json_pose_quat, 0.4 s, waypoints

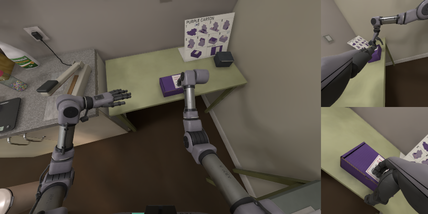R 650 -154 872, -13 -1 -99, 94 32 -13, 63, tips 15 6 125, 24 86 125, 5 84 125, -14 87 122, -36 87 109. L 469 244 947, 1 -31 -95, -59 77 -26, 28, tips 56 -103 74, 30 -143 97, 5 -150 106, -20 -145 98, -44 -122 85. Base. Head 0 66. Camera 220 0 1512, 41 0 -91, 0 -100 0
{"right": {"position": [0.650, -0.154, 0.872], "rotation": [0.051, -0.580, -0.812, 0.041], "gripper": 0.063, "thumb": [0.015, 0.006, 0.125], "index": [0.024, 0.086, 0.125], "middle": [0.005, 0.084, 0.125], "ring": [-0.014, 0.087, 0.122], "little": [-0.036, 0.087, 0.109]}, "left": {"position": [0.469, 0.244, 0.947], "rotation": [0.043, 0.307, -0.939, 0.151], "gripper": 0.028, "thumb": [0.056, -0.103, 0.074], "index": [0.030, -0.143, 0.097], "middle": [0.005, -0.150, 0.106], "ring": [-0.020, -0.145, 0.098], "little": [-0.044, -0.122, 0.085]}, "base": [0.000, 0.000, 0.000], "head": [-0.001, 1.151]}

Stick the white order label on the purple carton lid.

{"right": {"position": [0.648, -0.155, 0.872], "rotation": [0.055, -0.580, -0.811, 0.046], "gripper": 0.067, "thumb": [0.015, 0.007, 0.124], "middle": [0.005, 0.089, 0.126], "ring": [-0.014, 0.086, 0.122]}, "left": {"position": [0.468, 0.244, 0.946], "thumb": [0.056, -0.104, 0.075], "index": [0.030, -0.143, 0.098], "middle": [0.005, -0.153, 0.102], "ring": [-0.020, -0.144, 0.098]}}
